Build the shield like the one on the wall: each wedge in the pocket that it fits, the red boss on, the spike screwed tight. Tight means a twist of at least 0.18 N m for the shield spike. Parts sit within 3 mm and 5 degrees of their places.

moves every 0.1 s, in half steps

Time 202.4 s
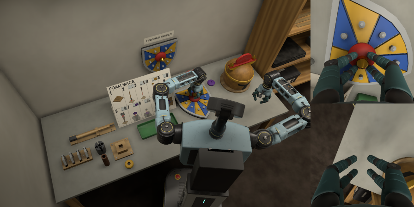C556 R669846488500600500422500563022t519481631i519519631m481519631r481481631e692784415 L567864511500600500575500434021t519518631i519482631m481482631r481518631e505800467

L496498498500340500500
L496498498500340500500e502498501
L498498499500340500500
L499498497500338500500
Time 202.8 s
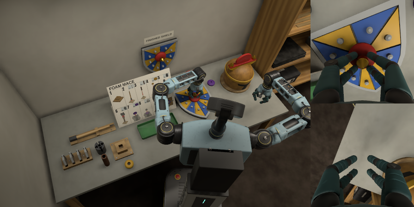C556 R669846488500600500422500563022t519481631i519519631m481519631r481481631e692784415 L567864511500600500599500515021t519518631i519482631m481482631r481518631e505800467

L499498497500338500500
L499498497500338500500
L498498499500340500500
L498498499500340500500
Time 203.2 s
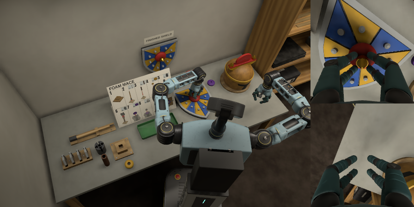C556 R669846488500600500422500563022t519481631i519519631m481519631r481481631e692784415 L567864511500600500552500586021t519518631i519482631m481482631r481518631e505800467

L498498499500340500500
L497498496500338500500
L497500496500338500500
L497500496500338500500
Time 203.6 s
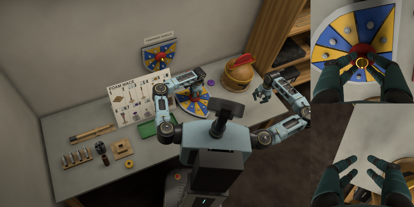C556 R669846488500600500422500563022t519481631i519519631m481519631r481481631e692784415 L567864511500600500468500595021t519518631i519482631m481482631r481518631e505801466

L498500499498340499500
L498498499498340499500
L498498499500340500500
L499498497500344500500t500495500i500504500m500505500r500496500e504500500
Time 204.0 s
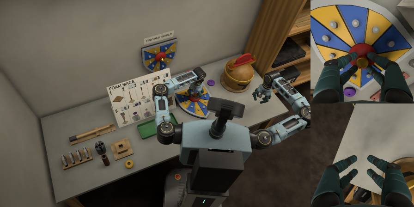C556 R669846488500600500422500563022t519481631i519519631m481519631r481481631e692784415 L567864511500600500407500536021t519518631i519482631m481482631r481518631e505801466

L499498497500370500500
L497498496500402500500t500495500i500504500r500496500
L496498498500442500500t500495500i500504500m500505500r500496500
Lt500495500i500504500m500505500r500496500
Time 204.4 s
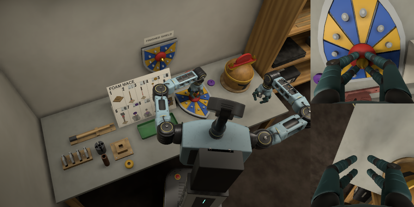C556 R669846488500600500422500563022t519481631i519519631m481519631r481481631e692784415 L567864511500600500403500477010t519512631i519486631m481487631r481514631e505801466

Lt500495500i500504500r500496500
Lt500495500i500504500m500505500r500496500
Lt500495500i500504500m500505500r500496500
Lt500500499i500504500m500505500r500495500
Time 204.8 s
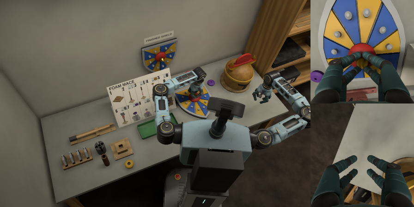C556 R669846488500600500422500563022t519481631i519519631m481519631r481481631e692784415 L567864511500600500404500472001t519507632i519490631m481492631r481510631e505801466

L498500499500506500500t500501499i500505500m500499500r500495500
L498500499500542500500i500505500
L499500497500584500500t500495498i500503498m500506497r500497498
L499500497501618498500i500503498r500496498
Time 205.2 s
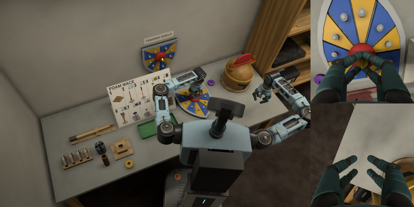C556 R669846488500600500422500563022t519481631i519519631m481519631r481481631e692784415 L567864511500600500402500482000t519508631i519493632m481491631r481507632e505801466

L498500499501636498500t500495499
L498500499500640500500i500504498m500505498r500496498
L498500499500642500500m500505498r500495497
L499500497500644500500
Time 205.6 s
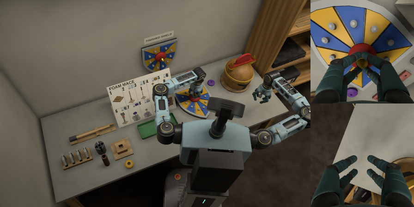C556 R669846488500600500422500563022t519481631i519519631m481519631r481481631e692784415 L567864511500600500419500559000t519505630i519491631m481494630r481507631e505801466

L499500497500644500500i500505498
L497500496500644500500m500505498r500495498
L497500496500644500500
L496500498500644500500
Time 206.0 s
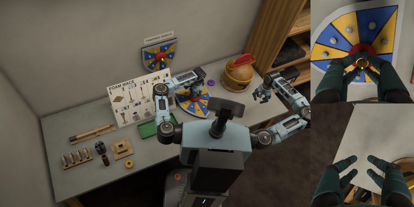C556 R669846488500600500422500563022t519481631i519519631m481519631r481481631e692784415 L567864511500600500483500599000t519505630i519492631m481495630r481508631e505800466

L498500499501642498500
L498500499501642498500
L498500499501642498500
L498500499500644500500
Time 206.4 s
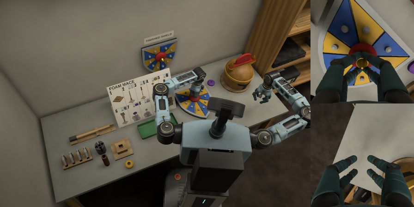C556 R669846488500600500422500563022t519481631i519519631m481519631r481481631e692784415 L567865511500600500557500582000t519504630i519491631m481495630r481508631e505800467

L498500499500644500500
L498500499500644500500
L496500498501644498500
L496500498501644498500
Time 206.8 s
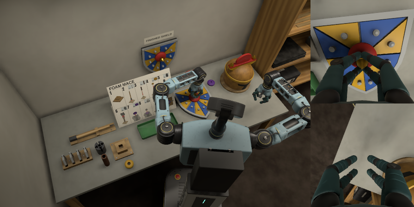C556 R669846488500600500422500563022t519481631i519519631m481519631r481481631e692784415 L567865511500600499598500518000t519504630i519491631m481495630r481508631e506800467

L496500498501642498500
L499500497500642500500
L499500497500642500500
L499500497500644500500
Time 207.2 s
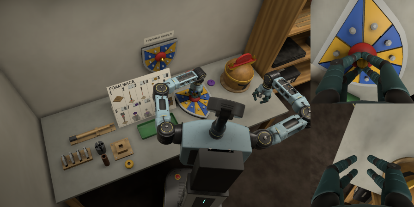C556 R669846488500600500422500563022t519481631i519519631m481519631r481481631e692784415 L567865511500600500583500445000t519504630i519491631m481495630r481508631e505799467

L498500499500644500500
L498500499500644500500
L498500499500644500500
L498500499500644500500
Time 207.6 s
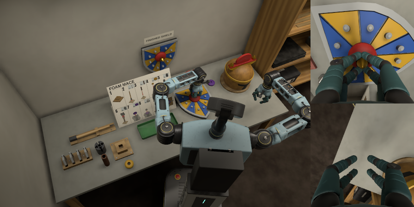C556 R669846488500600500422500563022t519481631i519519631m481519631r481481631e692784415 L567865511499600500521500402000t519505630i519491631m481495630r481508631e506799467

L499500497500644500500
L497500496500644500500
L497500496500636500500
L498500499500600500500
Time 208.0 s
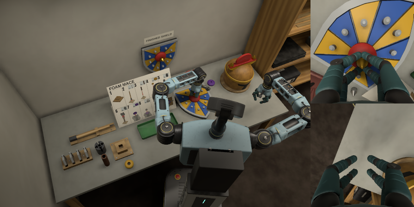C556 R669846488500600500422500563022t519481631i519519631m481519631r481481631e692784415 L567865511500600501446500416000t519504630i519491631m481495630r481508631e505799467

hold
L498500499500524500500
hold
hold
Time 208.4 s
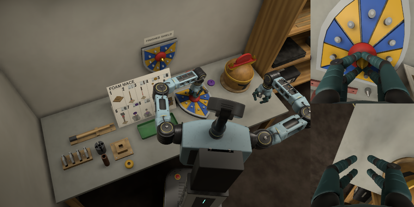C556 R669846488500600500422500563022t519481631i519519631m481519631r481481631e692784415 L567865511500600501427500432000t519505630i519491631m481495630r481508631e505799467

hold
hold
Lt499501500i500502499m500500499r500498499
Lt499508501i500495500m500493501r500505500
Lt500513501i500491500m500488501r500510500
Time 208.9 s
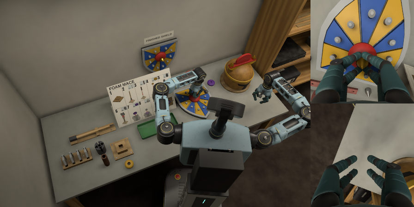C556 R669846488500600500422500563022t519481631i519519631m481519631r481481631e692784415 L567865511500600500427500432000t519506631i519491631m481493630r481508631e505799467

Lt500512500i500491500m500488500r500510500
Lt500510500m500491500
L497498496t500504500m500496500
Lt500501500m500499500r500501500
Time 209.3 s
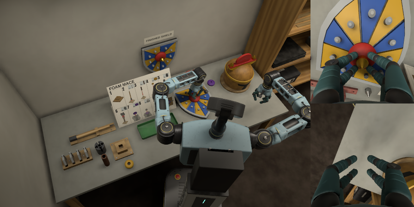C556 R669846488500600500422500563022t519481631i519519631m481519631r481481631e692784415 L567865511500600500427500432020t519519631i519483631m481482631r481518631e505799467

L499498497500492500500t500499500
L498498499500452500500
L498498499500404500500t500499500
L497498496500366500500
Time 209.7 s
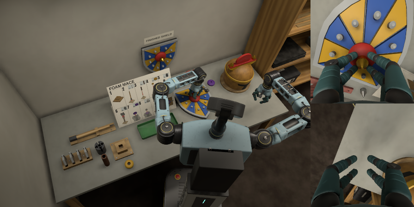C556 R669846488500600500422500563022t519481631i519519631m481519631r481481631e692784415 L567865511499600500442500419020t519518631i519482631m481482631r481518631e505799467

L497498496501348498500
L497498496501342498500
L498498499501340498500
L498498499500340500500
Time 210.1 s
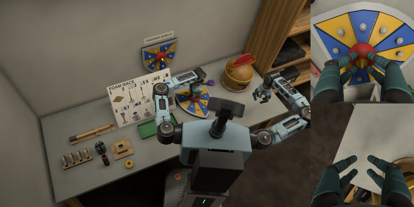C556 R669846488500600500422500563022t519481631i519519631m481519631r481481631e692784415 L567865511500600500510500400020t519518631i519482631m481482631r481518631e505799467

L498498499500340500500
L498498499500340500500
L498498499500338500500e504498502
L496498498500338500500
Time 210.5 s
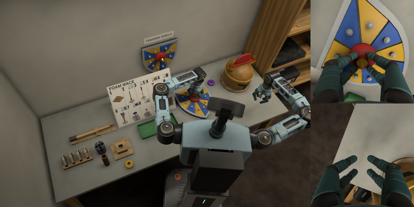C556 R669846488500600500422500563022t519481631i519519631m481519631r481481631e692784415 L567865511500600500588500453020t519518631i519482631m481482631r481518631e505800467

L497498496500338500500
L497498496500340500500
L499498497500340500500
L499500497500340500500
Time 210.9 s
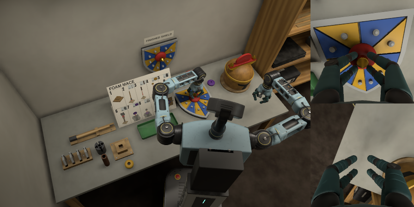C556 R669846488500600500422500563022t519481631i519519631m481519631r481481631e692785415 L567864511500600500593500537020t519518631i519482631m481482631r481518631e505800467

L498500499500338500500
L498500499500338500500
L498498499500338500500
L497498496500340500500
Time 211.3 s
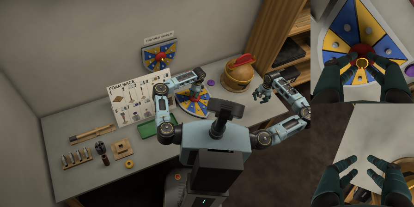C556 R669846488500600500422500563022t519481631i519519631m481519631r481481631e692785415 L567864511500600500531500595020t519518631i519482631m481482631r481518631e505800467

L497498496500340500500
L497498496500340500500
L498498499500338500500
L498498499500338500500
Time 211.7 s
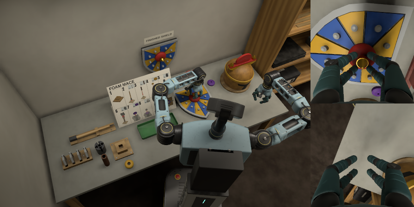C556 R669846488500600500422500563022t519481631i519519631m481519631r481481631e692785415 L567864511500600500457500590020t519518631i519482631m481482631r481518631e504801467

L498498499500338500500
L498498499500340500500
L499498497500344500500t500495500i500505500m500504500r500496500
L499500497500370500500
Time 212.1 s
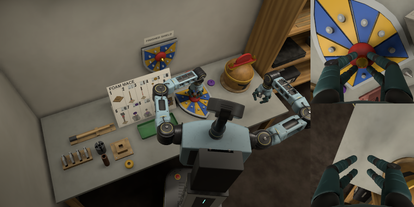C556 R669846488500600500422500563022t519481631i519519631m481519631r481481631e692785415 L567864511500600500403500525020t519518631i519482631m481482631r481518631e505801467

L497500496500404500500t500495500m500504500r500496500
L496500498501442498500t500495500i500505500m500504500r500496500
Lt500495500i500505500m500504500r500496500
L498498499t500495500i500505500m500504500r500496500
